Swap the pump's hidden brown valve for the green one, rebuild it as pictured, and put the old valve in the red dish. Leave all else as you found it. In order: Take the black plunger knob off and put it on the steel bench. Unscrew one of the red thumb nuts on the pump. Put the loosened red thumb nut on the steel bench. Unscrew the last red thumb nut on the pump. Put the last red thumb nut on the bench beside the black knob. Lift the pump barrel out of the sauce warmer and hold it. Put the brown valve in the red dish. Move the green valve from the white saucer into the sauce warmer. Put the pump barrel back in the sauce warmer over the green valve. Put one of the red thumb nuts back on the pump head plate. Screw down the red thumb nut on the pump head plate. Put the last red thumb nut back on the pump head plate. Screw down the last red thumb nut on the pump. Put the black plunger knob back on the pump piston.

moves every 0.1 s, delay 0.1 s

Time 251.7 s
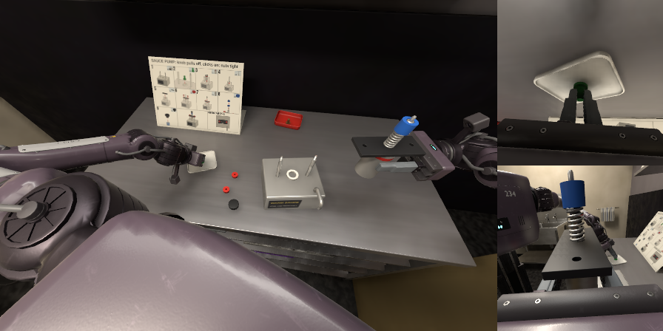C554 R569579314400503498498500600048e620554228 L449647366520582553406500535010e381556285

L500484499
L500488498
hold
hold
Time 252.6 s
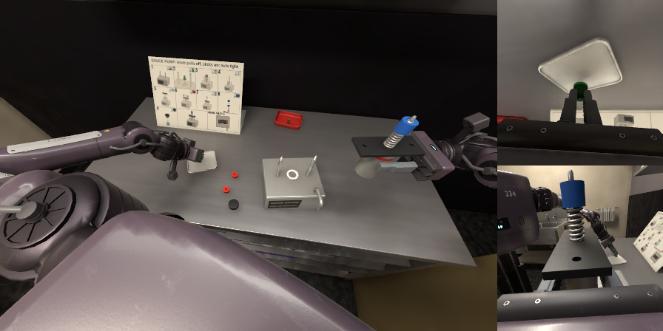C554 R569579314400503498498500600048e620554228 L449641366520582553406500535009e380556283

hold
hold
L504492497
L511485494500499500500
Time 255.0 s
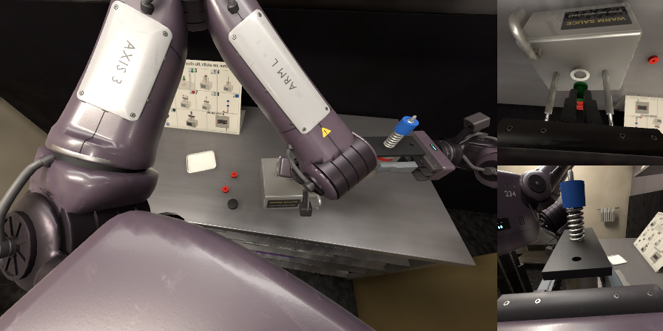C554 R568579314400503498498500600048e619554228 L534611329508582557401500515009e480506318

L499506513
L498503504501500500500
hold
hold
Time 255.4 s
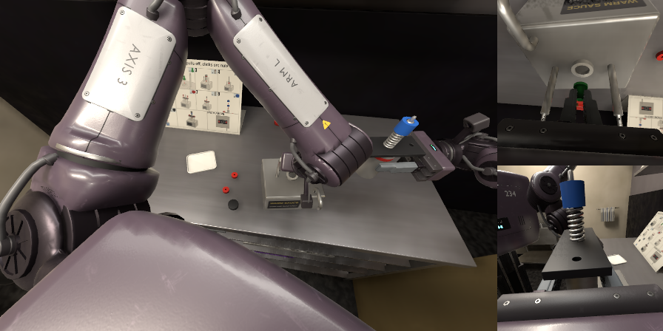C554 R568580313400503498498500600048e619554227 L535613332508582557401500515009e480508319

hold
hold
hold
L497500501
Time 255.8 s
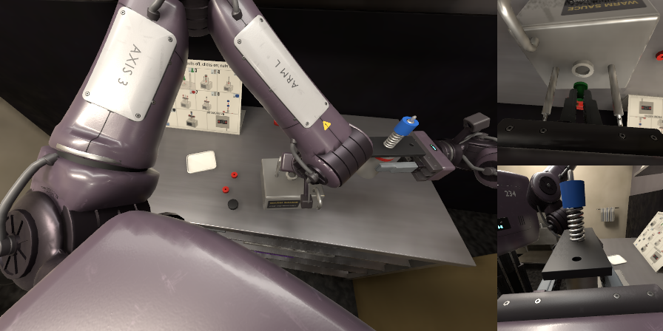C554 R568580314400503498498500600048e619554227 L535613333508582557401500515009e480508319

L497500501
hold
hold
L498507499
L499515498
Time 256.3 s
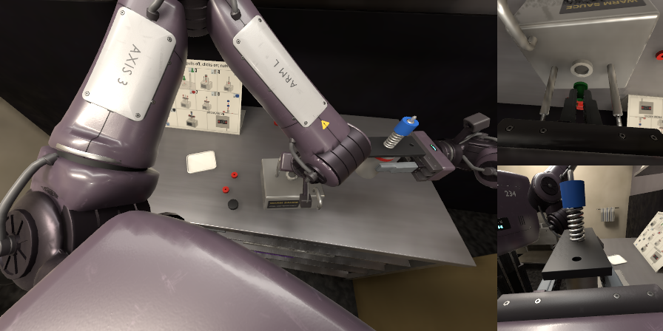C554 R568580314400503498498500600048e619554227 L534614333508582557401500515009e480508320

L499516498
L499513499500500499500
L498511499
L498509499
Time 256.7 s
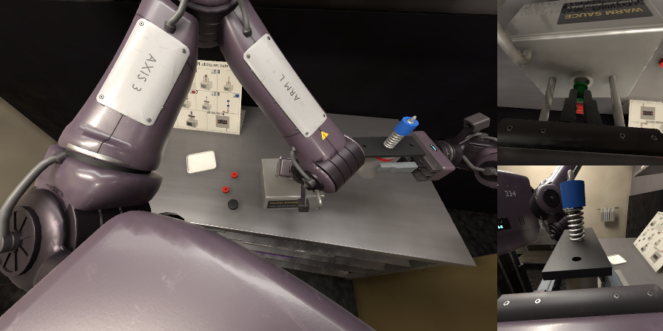C554 R568580314400503498498500600048e619554227 L534620333508582557401500515009e483512321

L498506499
hold
hold
hold
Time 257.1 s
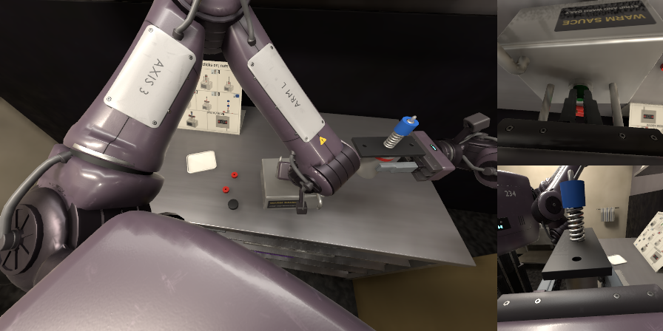C554 R568580314400503498498500600048e619554228 L534623333509582557401500515010e485514321

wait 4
L499499500500500500520
hold
hold
L498499499
hold
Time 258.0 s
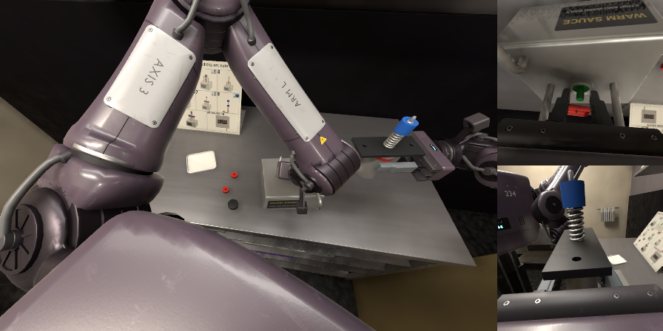C554 R568580314400503498498500600048e619554227 L534623333508582557401500515030e485514321

hold
L498496497
L498489493
L497485489499497498506
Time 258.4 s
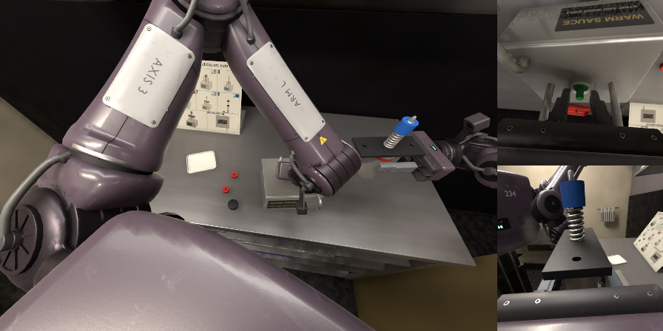C554 R568580314400503498498500600048e619554227 L534622332508582557401500515030e484514321

L495488487496489493500
L490493487493479487500
L479497484489468482500e479500510
R494499501 L469500483487460479500e473494508
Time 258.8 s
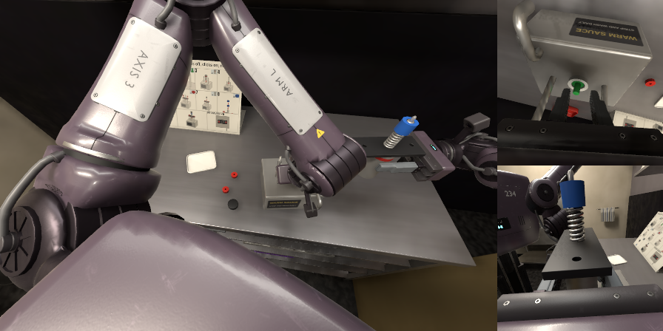C554 R568580314400503498498500600048e619554228 L531617326508585552402515491036e480512322

R484500504 L462504486487455478500e465499512
R471501509 L458508490486453479500e455509518
R458502515 L456510497486453481500e446519520
R449504519 L456512503487452484500e439526520
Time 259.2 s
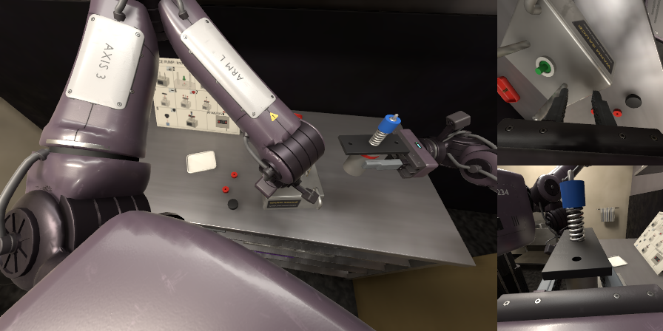C554 R560580317400503497497500600048e618555230 L514620321506592538440533428036e464512328

R447507520 L455515507487451486500e436529512
R451512520 L456517510487451488500e434528503
R458521521 L457519511488450489500e435530496
R469528520 L459520511489450492500e440533491
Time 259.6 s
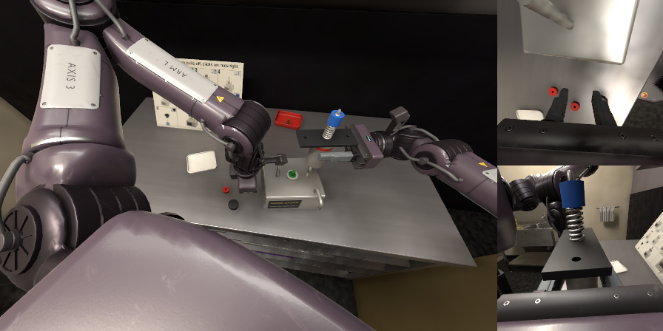C554 R538585326400503497497500600048e614559240 L496627325503598522514521403036e436523332

R482530513 L463520511489450494500e450539488
R493528506 L469519510489451496500e461535487
R499524500 L475518507490455498500e476522489
R501522497 L483515504493464500500
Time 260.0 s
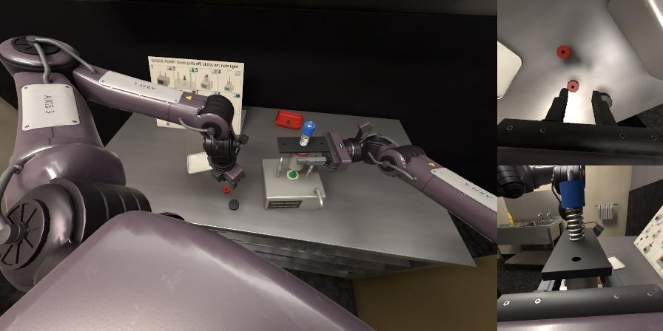C554 R531599331400503497497500600048e607565249 L480636329501600506579503439036e413539326

R502518498 L492512501496479500500
R501514498 L497510499498491500500
R500506498
L500500499500499500500
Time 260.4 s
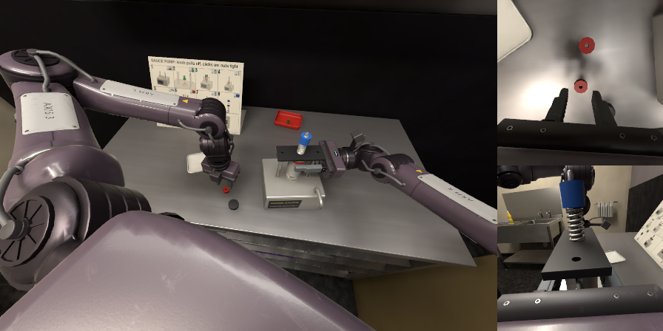C554 R532606331400503498498500600048e605569251 L477642331500600500593500464036e409543324

hold
hold
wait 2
R501498498 L502499498
R502498498 L503498497
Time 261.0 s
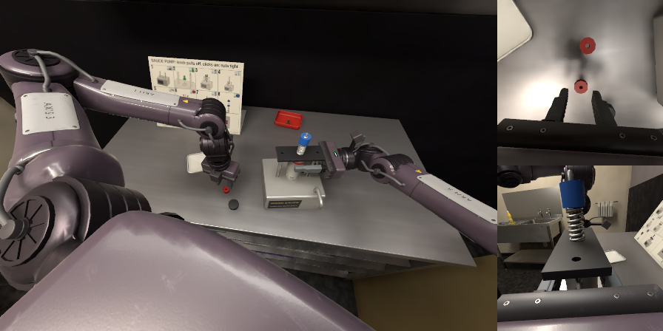C554 R532606331400503498498500600048e605569251 L477642331500600500593500464036e409543324

hold
hold
hold
R500505498
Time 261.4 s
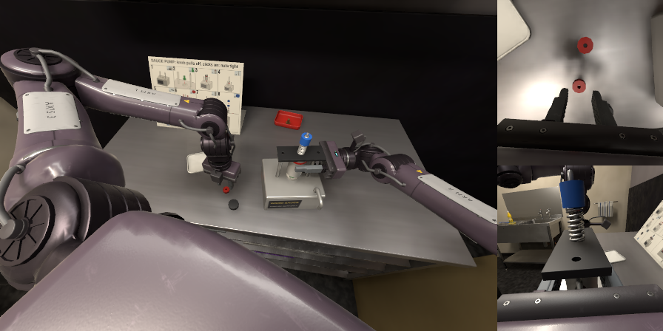C554 R532606331400503498498500600048e605569251 L477641330500600500593500464036e410543325

R500511498
R500511498
R500508498
R500507498
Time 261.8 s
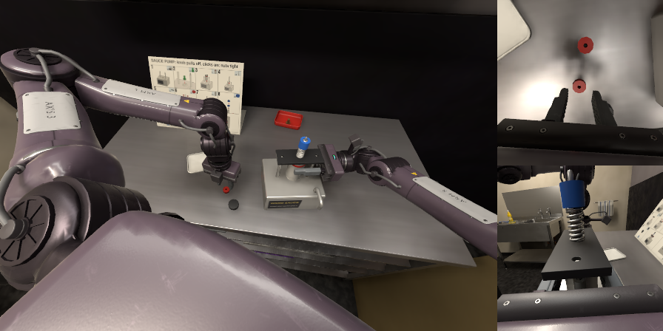C554 R532610331400503497497500600048e604571251 L477641330500600500593500464036e410543325

R500506498
R500503498
hold
hold
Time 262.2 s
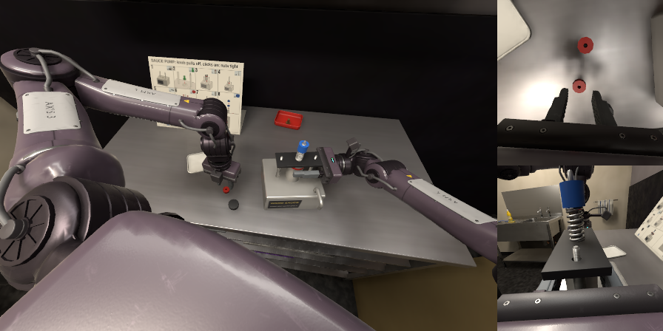C554 R532613331400503498498500600048e603572252 L477641330500600500593500464036e410543325

R500500498500500500516
hold
hold
hold
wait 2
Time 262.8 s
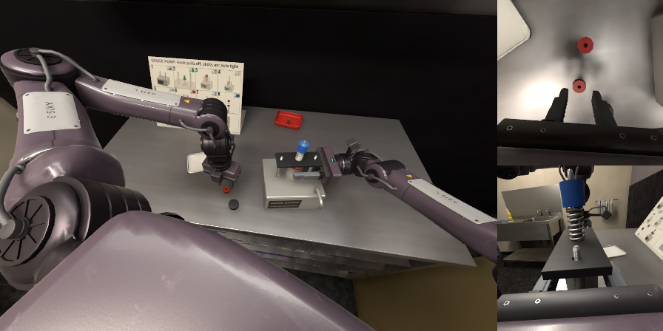C554 R532613331400504498498500600063e603572252 L477641330500600500593500464036e410543325

hold
hold
R506499499
R517499499
R527498499
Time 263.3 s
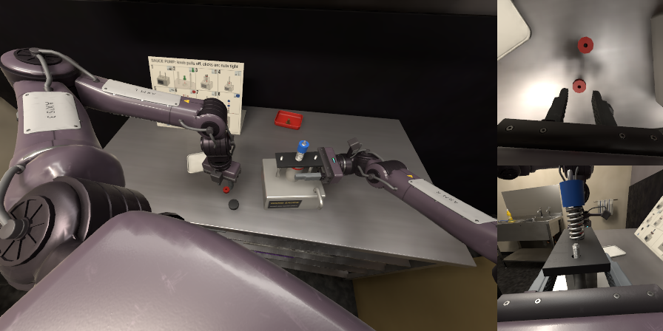C554 R534613331400503497497500600064e603572252 L477641330500600500593500464036e410543325

R535497499
R542496496
R548493490
R551490484
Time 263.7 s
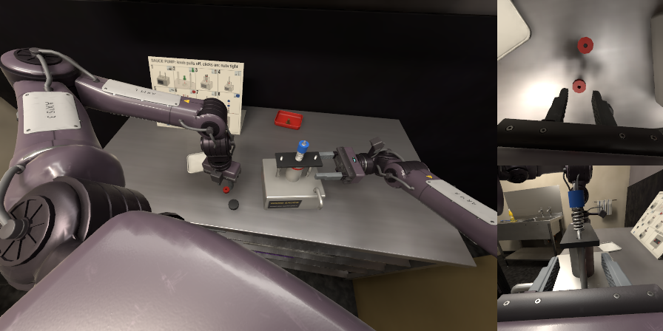C554 R551612331400503498498500600064e605570250 L477641330500600500593500464036e410543325

R553488479 L500499498
R546489479
R531492484
R516495491
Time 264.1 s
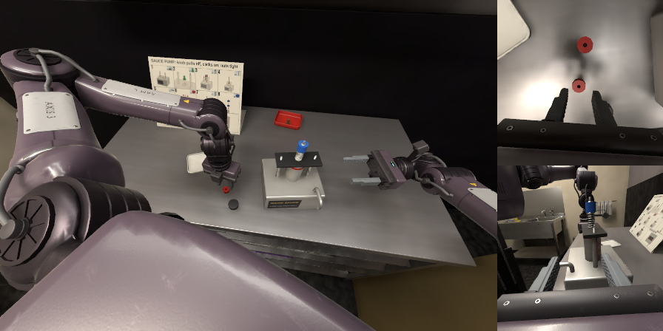C554 R572608323400503498498500600064e610567244 L477641330500600500593500464036e409543325

R506497496
hold
hold
hold
hold
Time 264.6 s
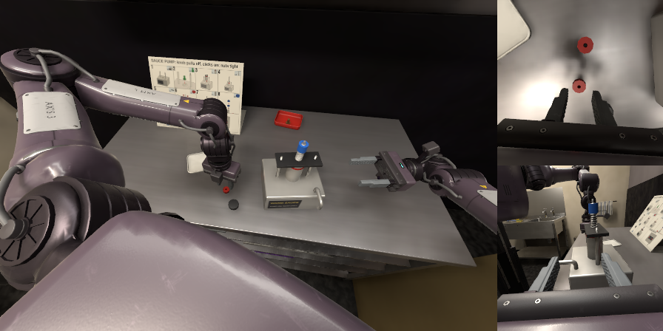C554 R575607322400503498498500600064e611566242 L477641330500600500593500464036e410543325

hold
R499500499
hold
R499499498
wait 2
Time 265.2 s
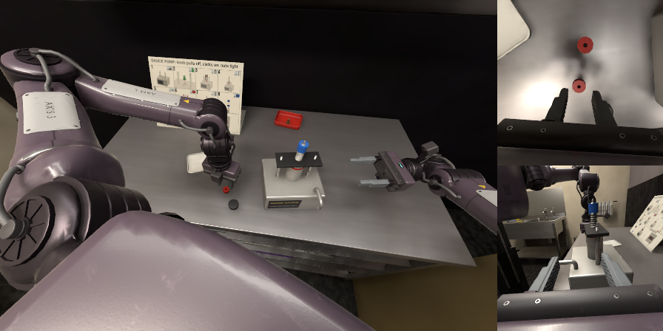C554 R574607322400503497497500600064e611566243 L477641330500600500593500464036e410543325

L499506499e502507502
L499514499e502511503
L499516500e505511504
L500515500e505509504
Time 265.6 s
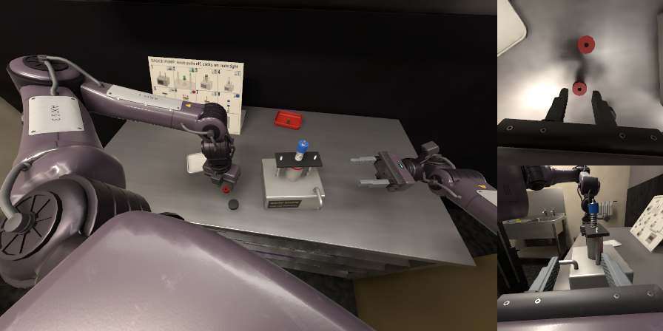C554 R574607322400503498498500600064e611566243 L477646330500600500593500464036e410546325

L499514499e504508503
L499511499e504506503
L500506498e504503503
Le503500502
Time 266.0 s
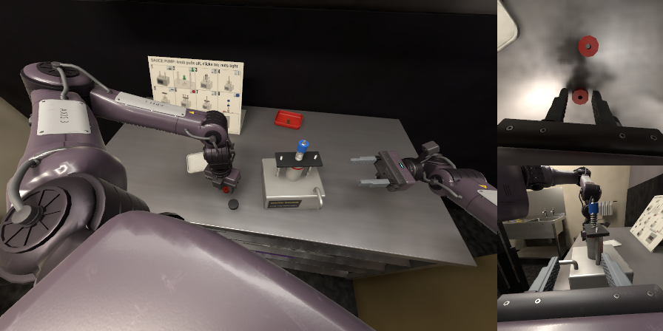C554 R574607322400503498498500600064e611566242 L477651331500600500593500464036e410549326

hold
L500499500501500500480
hold
hold
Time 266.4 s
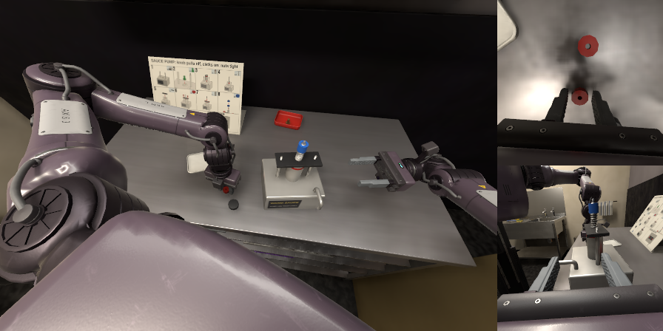C554 R574607322400503498498500600064e611566243 L477652331500600500593500464036e411549326

hold
hold
hold
hold
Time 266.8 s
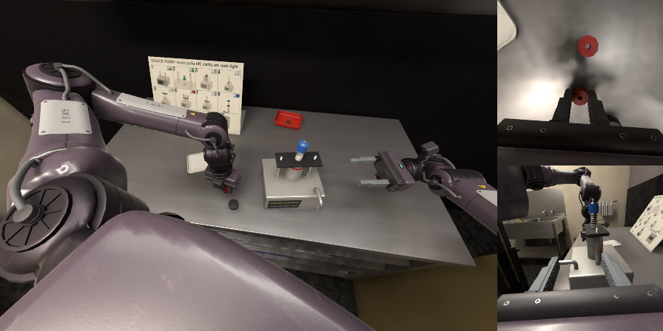C554 R574607322400503498498500600064e611566243 L477652331500600500593500464023e411549326

hold
hold
L500499498500500500490
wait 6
L500489499500501500500
L501477499500502500500
L509465499500505500500
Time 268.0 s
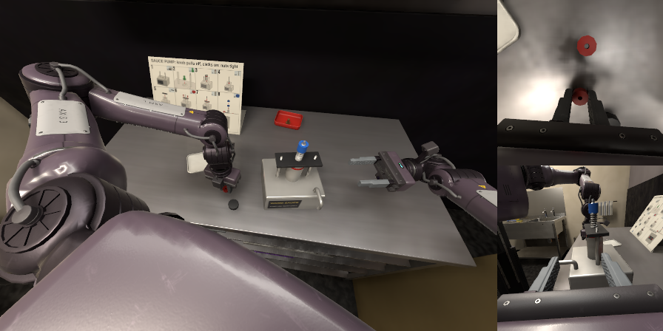C554 R574607322400503498498500600064e611566242 L477648330500600500593500463023e410549326

L518455499500508500500
L528450499500511501500e524476513
L535449498500513501500e535461514
L538449499500512501500e539449509
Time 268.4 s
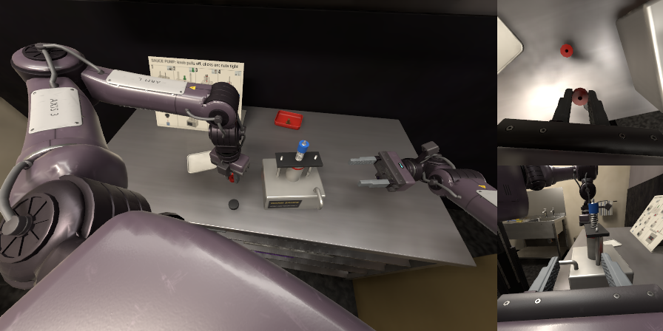C554 R574607322400503498498500600064e612566243 L487628331501600500587500451023e414542328

L538449499500511500500e538452503
L539450498499509500500e537456498
L540451498499508500500e539456493
L540453500500508500500e539460489
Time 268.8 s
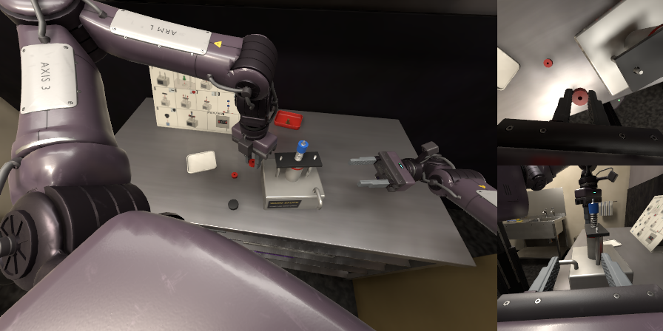C554 R574607322400503497497500600064e611566242 L504606331500600500578500438023e430521329

L539458499500509500500e537466487
L532470499500509500500e532473486
R499499499 L524482499500509499500e524483491
L513497500500506499500
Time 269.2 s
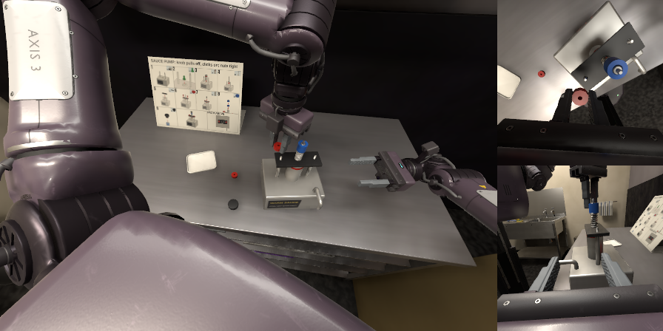C554 R574607322400503498498500600064e611566243 L519590331499600500569501428023e445505323

L503508500500503499500
L499508500
hold
hold
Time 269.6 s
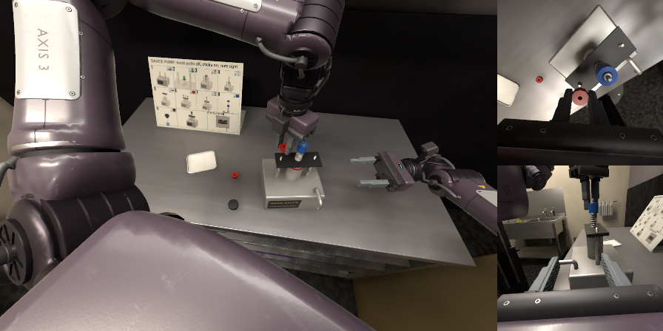C554 R574607322400503498498500600064e611566242 L522592331500600500566500425023e448505323

hold
hold
hold
L498500500
hold
